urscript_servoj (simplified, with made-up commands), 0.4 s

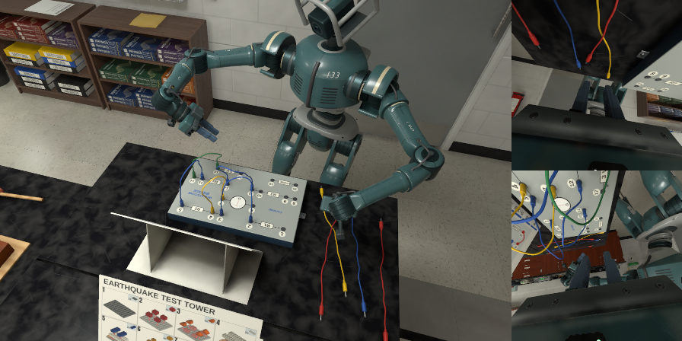R joints 89 46 -83 72 -43 96 92, 481 -189 1077, -36 67 -65, -88 -48 -1, 26. L joints 79 50 -90 82 -64 106 -127, 393 271 935, -61 -21 -76, 33 -94 0, 26. Torso joints 408. Base. Camera 1158 446 1883, -57 -38 -73, -58 82 2
right: servoj([1.5526, 0.8085, -1.4432, 1.2582, -0.7479, 1.6750, 1.6070])
right: rq_move(196)
left: servoj([1.3841, 0.8788, -1.5724, 1.4297, -1.1133, 1.8567, -2.2081])
left: rq_move(196)
set_torso([0.408])
set_base([0.000, 0.000, 0.0000])

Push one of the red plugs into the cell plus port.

right: servoj([1.5540, 0.8084, -1.4426, 1.2578, -0.7468, 1.6764, 1.6081])
left: servoj([1.2813, 0.7847, -1.6723, 1.3724, -1.2128, 1.8496, -2.4415])
set_torso([0.407])
